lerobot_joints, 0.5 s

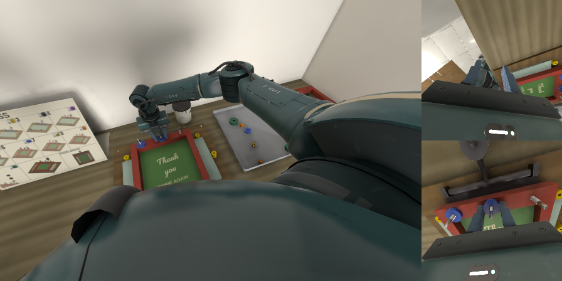R joints 79 12 -99 66 -96 76 -116, 537 -47 880, 1 0 -100, -15 -99 0, 33. L joints 88 87 -83 129 -87 95 -92, 318 351 1037, -1 0 -100, 71 -71 -1, 45. Torso joints 447. Base. Head -31 53. Camera 92 -38 1366, 52 -31 -80, -51 -86 0
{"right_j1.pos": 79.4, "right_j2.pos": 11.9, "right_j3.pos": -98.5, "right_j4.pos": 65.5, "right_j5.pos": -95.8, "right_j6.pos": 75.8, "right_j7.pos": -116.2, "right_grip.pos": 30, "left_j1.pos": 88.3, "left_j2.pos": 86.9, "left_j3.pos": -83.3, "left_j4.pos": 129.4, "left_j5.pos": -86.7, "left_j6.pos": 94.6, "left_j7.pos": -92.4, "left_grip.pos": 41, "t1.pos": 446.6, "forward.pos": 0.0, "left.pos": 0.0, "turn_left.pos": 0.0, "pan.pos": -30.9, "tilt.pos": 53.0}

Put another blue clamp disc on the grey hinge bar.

{"right_j1.pos": 79.4, "right_j2.pos": 11.5, "right_j3.pos": -98.7, "right_j4.pos": 65.0, "right_j5.pos": -95.7, "right_j6.pos": 76.2, "right_j7.pos": -116.3, "right_grip.pos": 43, "left_j1.pos": 88.3, "left_j2.pos": 86.9, "left_j3.pos": -83.3, "left_j4.pos": 129.4, "left_j5.pos": -86.6, "left_j6.pos": 94.6, "left_j7.pos": -92.4, "left_grip.pos": 41, "t1.pos": 446.4, "forward.pos": 0.1, "left.pos": 0.1, "turn_left.pos": 0.0, "pan.pos": -30.9, "tilt.pos": 53.0}
